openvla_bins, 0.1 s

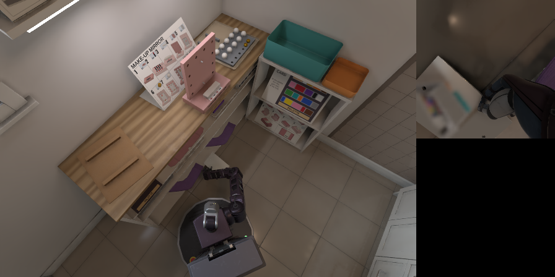R 24 253 1842, 39 -53 75, -50 57 66, 0, tips 12 33 104, 17 46 105, 7 46 105, -8 34 48, -18 33 44. Base. Camera 1817, -4 -43 -90

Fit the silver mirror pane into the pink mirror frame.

129 127 125 128 128 128 0 128 128 128 128 128 128 128 128 128 128 128 128 128 128 128 128 128 128
